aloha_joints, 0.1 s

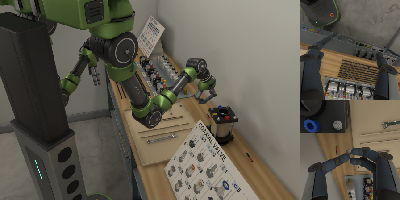R joints 8 17 100 -18 -81 -154, 604 -333 1028, 0 0 -100, -79 61 0, 1, tips 0 -9 130, 12 11 131, -12 6 129. L joints 7 -6 131 -34 -99 -135, 414 320 1041, 0 0 -100, 42 91 0, 126, tips 0 75 145, 12 -74 147, -12 -74 147. Torso joints 735. Base. Camera -461 -785 1780, 66 51 -55, 61 -79 1
[0.118, -0.099, 2.278, -0.585, -1.730, -2.354, 1.00, 0.000, 0.075, 0.145, 0.012, -0.074, 0.147, -0.012, -0.074, 0.147, 0.148, 0.303, 1.741, -0.320, -1.418, -2.681, 0.01, 0.000, -0.009, 0.130, 0.012, 0.011, 0.131, -0.012, 0.006, 0.129, 0.735, 0.000, 0.000, 0.000]

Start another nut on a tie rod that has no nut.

[0.118, -0.099, 2.278, -0.586, -1.729, -2.354, 1.00, 0.000, 0.075, 0.145, 0.012, -0.074, 0.147, -0.012, -0.074, 0.147, 0.248, 0.321, 1.790, -0.312, -1.489, -2.707, 0.00, 0.000, -0.006, 0.128, 0.012, 0.005, 0.128, -0.012, 0.006, 0.129, 0.735, 0.000, 0.000, 0.000]
